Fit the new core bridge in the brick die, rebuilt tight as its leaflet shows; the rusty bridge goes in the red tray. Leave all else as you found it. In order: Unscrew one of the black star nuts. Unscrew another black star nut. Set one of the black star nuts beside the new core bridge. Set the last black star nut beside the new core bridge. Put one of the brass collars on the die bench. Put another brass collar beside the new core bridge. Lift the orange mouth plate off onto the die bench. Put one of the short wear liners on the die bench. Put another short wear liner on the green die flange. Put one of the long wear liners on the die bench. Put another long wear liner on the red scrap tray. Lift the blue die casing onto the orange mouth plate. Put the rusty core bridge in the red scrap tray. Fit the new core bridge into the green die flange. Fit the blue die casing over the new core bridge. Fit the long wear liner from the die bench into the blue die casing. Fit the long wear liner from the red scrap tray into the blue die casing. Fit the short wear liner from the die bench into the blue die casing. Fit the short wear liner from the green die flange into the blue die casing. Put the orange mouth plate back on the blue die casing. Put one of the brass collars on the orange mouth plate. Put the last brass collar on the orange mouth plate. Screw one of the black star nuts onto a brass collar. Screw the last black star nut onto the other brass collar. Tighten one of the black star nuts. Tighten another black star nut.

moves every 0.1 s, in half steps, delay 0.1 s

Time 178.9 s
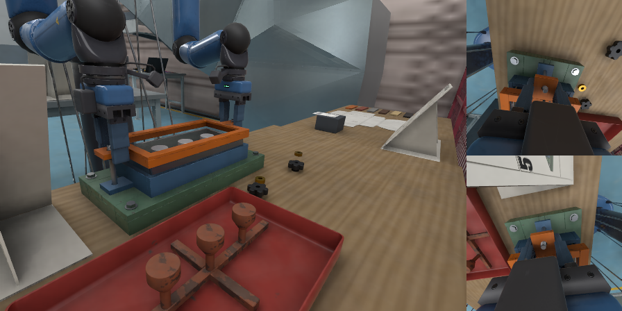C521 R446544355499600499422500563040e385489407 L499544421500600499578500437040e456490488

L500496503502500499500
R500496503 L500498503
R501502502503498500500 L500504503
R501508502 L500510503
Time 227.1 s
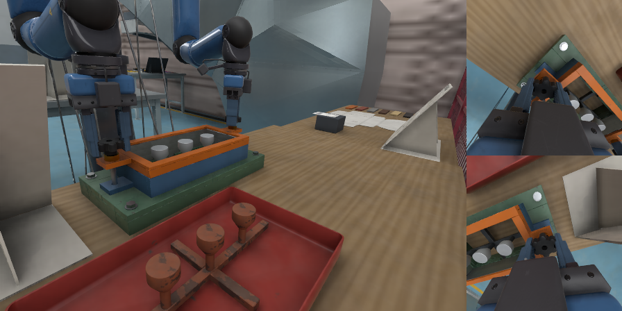C521 R446540354500600500413500450042e386489407 L501540422500600501471501404042e456490488

R500500500500600500500 L502500496498604501500
R500500500500600500500 L502500496498604501500
R500500500500600500500 L502500496498604501500
R500500500500600500500 L502500496498604501500
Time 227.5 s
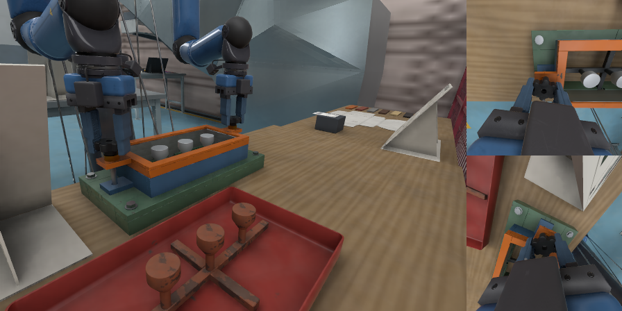C521 R446540354500600500403500523042e386489407 L501540422500600501412500452042e456490488

R500500500500600500500 L502500496500604500500
R500500500500600500500 L500500497500604500500
R500500500500600500500 L500500497500604500500
R500500500500600500500 L500500497501602502500
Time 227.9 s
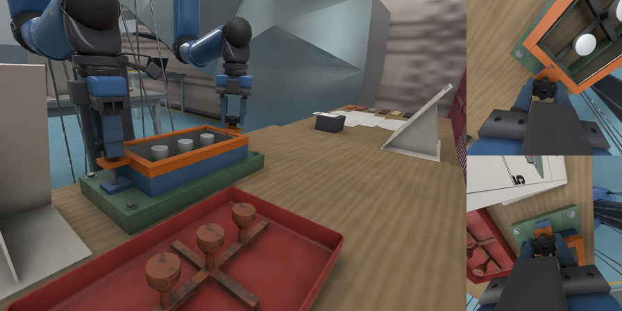C521 R446540354500600500446500584042e386489407 L501540422501600500404500528042e456490488

R500500500500600500500 L500500497501602502500
R500500500500600500500 L499500496501602502500
R500500500500600500500 L500500497501598502500
R500500500500592500500 L500500497501592502500
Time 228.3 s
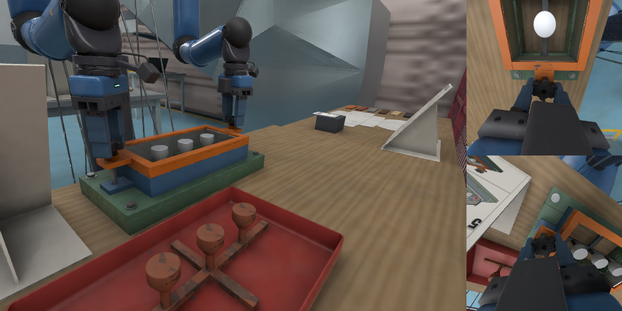C521 R446540354500600500519500598042e386489407 L501540422501600500449501586042e456490488

R500500500500558500500 L500500497502586499500
R500500500500520500514 L499500498502576499500
R500500500500504500512 L499500498500550500490
L500500497500522500490
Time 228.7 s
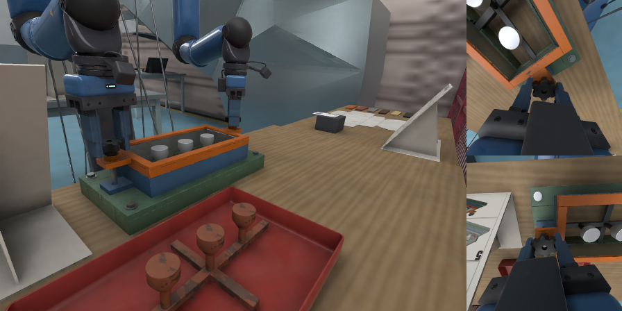C521 R446540354500600500552500586042e386489407 L501540422500600500501500600046e456490488

L500500497500508500490
L500500497500506500490
hold
R502500499500492500500
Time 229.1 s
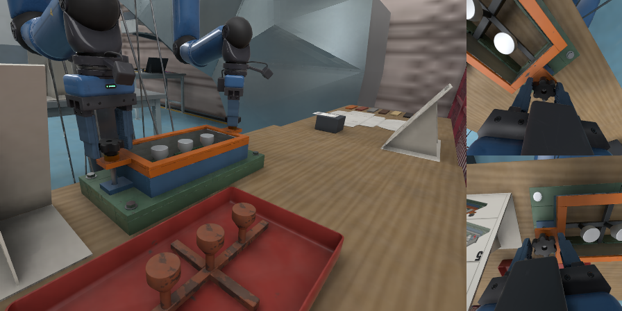C521 R445540354500600500552500585054e386489407 L501540422500600500504500600046e456490488

R502500499500458500500
R499500498500420500500
R499500498500404500500
R500500500500400500500
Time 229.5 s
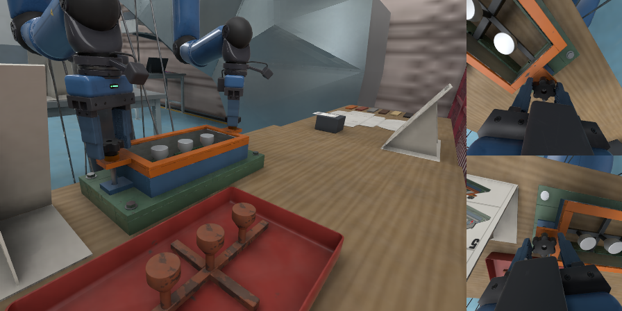C521 R445540354500600500513500599054e386489407 L501540422500600500505500600046e456490488

R500500500500400500500
R500500500500400500500
R502500499500400500500
R502500499501400502500
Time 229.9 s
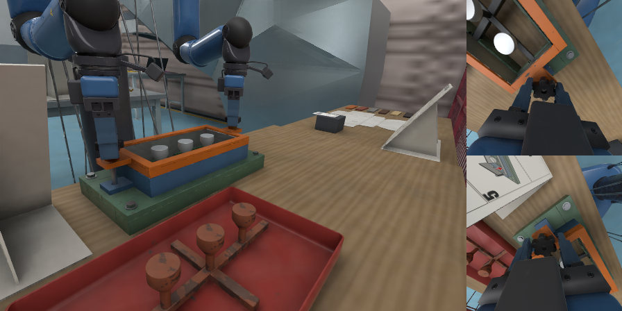C521 R445540354500600499441500581054e385489407 L501540422500600500505500600046e456490488

R500500497501402502500
R499500498500400500500
R500500500500400500500
R500500500500400500500
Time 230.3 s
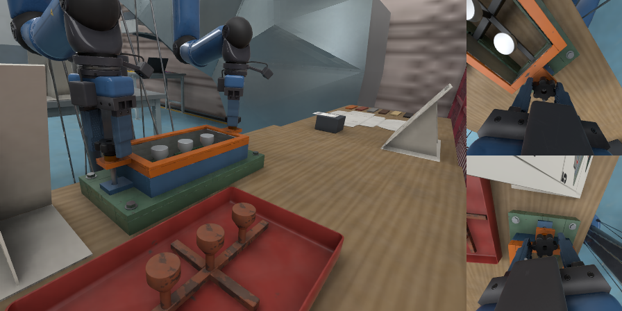C521 R445540354500600499402500518054e386489407 L501540422500600500505500600046e456490488

R500500500500400500500
R500500500500402500500
R502498499500400500500
R500500497500400500500
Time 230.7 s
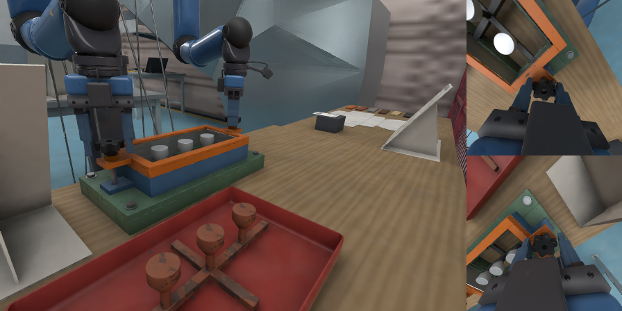C521 R446540354500600499416500445054e385489407 L501540422500600500505500600046e456490488

R499500498500402500500
R500500500501400502500
R500500500498400501500
R502500499500400500500
